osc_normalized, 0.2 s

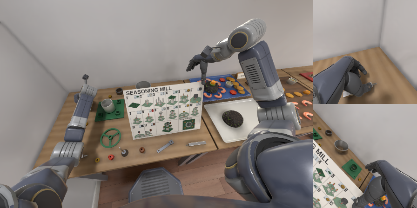R 504 -278 301, 0 0 -100, 97 25 0, 96, tips 15 -12 123, 21 106 124, 4 106 125, -13 107 122, -28 104 102. L 675 394 56, 52 2 -85, 3 -100 0, 15, tips 15 -26 124, 16 -68 126, 6 -44 74, -10 -40 66, -21 -39 60. Base. Camera 109 -13 622, 61 -10 -79, -17 -99 0

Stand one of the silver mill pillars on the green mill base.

[0.000, 0.000, 0.000, 0.000, 0.000, 0.000, -1.00, 0.000, 0.000, 0.000, 0.000, 0.000, 0.000, 0.000, 0.000, 0.000, 0.000, 0.000, 0.000, 0.000, 0.000, 0.000, 0.020, -0.043, 0.002, 0.000, 0.000, 0.000, 0.69, 0.000, 0.000, 0.000, 0.000, 0.000, 0.000, 0.000, 0.000, 0.000, 0.000, 0.000, 0.000, 0.000, 0.000, 0.000, 0.000, 0.000, 0.000]
